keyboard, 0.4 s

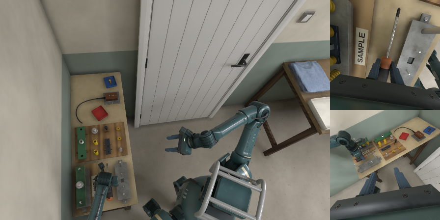R 166 1001 335, -69 72 10, 13 -1 99, 50. L -123 1262 173, 0 100 0, 98 0 19, 27. Base. Camera 1307, 13 88 46, 99 -15 0

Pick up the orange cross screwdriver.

L> d3 r94 w3 q1 l1 x27
